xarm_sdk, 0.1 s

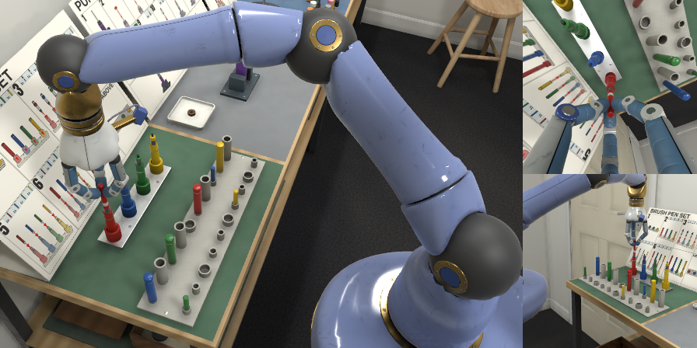R 625 -5 152, 0 0 -100, -50 86 0, 4, tips 0 -9 146, 9 5 146, -9 5 146. Base. Camera 257 420 801, 15 -64 -75, -95 -31 7
arm.set_servo_cartesian([625.2, -5.1, 151.7, -179.8, 0.2, -149.8])
arm.set_gripper_position(25)
arm.move_thumb(0.0, -9.2, 145.8)
arm.move_index(9.5, 5.3, 145.8)
arm.move_middle(-8.9, 5.0, 146.2)
base.move(0.0, 0.0, 0.0)

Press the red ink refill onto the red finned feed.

arm.set_servo_cartesian([625.7, -5.3, 150.9, -179.8, 0.1, -149.8])
arm.set_gripper_position(33)
arm.move_thumb(0.0, -10.3, 145.8)
arm.move_index(10.2, 6.4, 145.8)
arm.move_middle(-10.0, 5.6, 146.2)
